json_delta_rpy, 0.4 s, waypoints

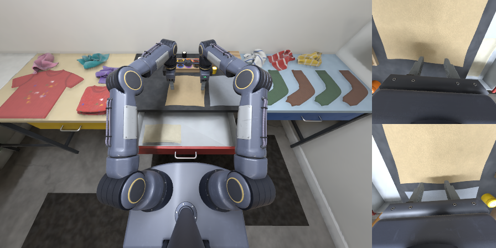R 648 -103 868, 0 0 -100, 100 -1 0, 53. L 651 85 869, 0 0 -100, -100 1 0, 52. Base. Head 0 60. Camera 41 0 1427, 50 0 -87, 0 -100 0

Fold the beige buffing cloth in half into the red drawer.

{"right": {"position": {"x": 22.4, "y": 4.7, "z": -54.1}}, "left": {"position": {"x": 24.3, "y": 6.3, "z": -54.3}}, "base": {"forward": 0.0, "left": 0.1, "turn_left": 0.0}}
